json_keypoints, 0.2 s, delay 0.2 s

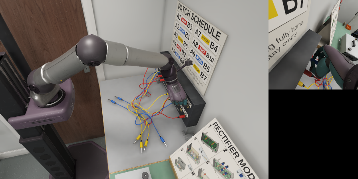R 699 -125 197, 27 18 -94, 9 -98 -16, 0, tips 17 36 107, 18 58 109, 6 45 63, -10 43 56, -22 42 51. Base. Camera 346 -642 836, 15 71 -69, 98 -22 -1
{"arm": {"points": [665.8, -147.1, 309.9, 697.8, -115.4, 198.2, 699.7, -135.3, 195.0], "thumb": [16.9, 36.2, 106.5], "index": [18.2, 58.1, 108.8], "middle": [6.2, 44.8, 63.3], "ring": [-10.2, 43.3, 56.2], "little": [-21.9, 41.7, 50.7]}, "base": [0.0, 0.0, 0.000]}

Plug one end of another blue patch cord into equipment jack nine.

{"arm": {"points": [683.0, -146.1, 314.3, 715.7, -114.6, 202.7, 717.7, -134.3, 199.6], "thumb": [22.0, 63.8, 84.9], "index": [25.2, 31.1, 86.1], "middle": [6.2, 44.8, 62.8], "ring": [-10.3, 43.3, 56.2], "little": [-21.2, 40.8, 51.4]}, "base": [-0.3, 0.0, 0.000]}
